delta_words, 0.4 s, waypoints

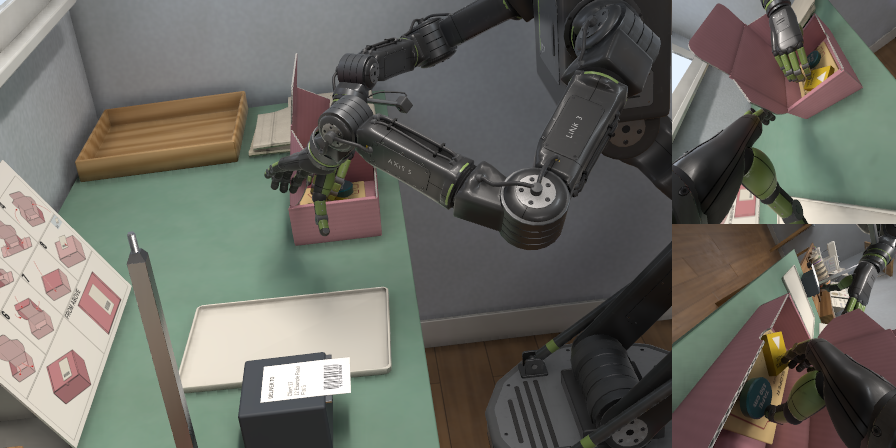R -117 769 1657, -45 90 -3, -5 -5 -100, 68, tips 15 5 125, 21 89 125, 4 89 125, -12 89 121, -27 91 109. L -146 702 1409, -34 94 -9, 35 4 -93, 96, tips 15 37 106, 20 -129 108, 4 -130 108, -13 -131 104, -31 -125 83. Base. Camera 1598, -6 46 89, 99 14 0

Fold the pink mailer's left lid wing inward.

R right 1 down 8 away 2 tipaway 1 close 2t503500500i502499500m500500500r500500500l500500500 L right 18 up 4 away 27 tipnear 5 cw 4 tipleft 16t499500500i502499499m500501501r500500500l500500501 B500500500
